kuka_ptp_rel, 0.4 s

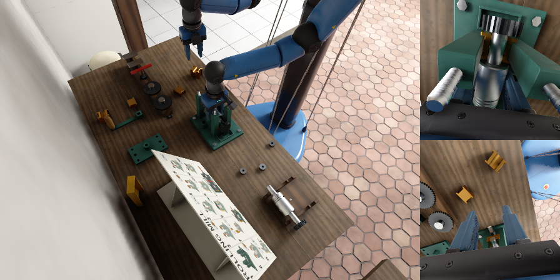R joints 0 2 113 0 -114 -70, 439 -216 190, 2 0 -100, -94 35 -2, 41. L joints -25 23 63 1 -86 -74, 525 1 75, 0 -1 -100, 99 -16 0, 43. Torso joints 830. Base. Camera 948 460 880, -35 -40 -85, -74 67 -1

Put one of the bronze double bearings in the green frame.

R: PTP_REL {A1 0.07, A2 -0.25, A3 -0.07, A4 -0.05, A5 0.34, A6 2.41}
R: GRIP(54.7)
L: PTP_REL {A1 -0.07, A2 -0.15, A3 1.19, A4 -0.20, A5 -1.22, A6 0.31}
L: GRIP(57.7)
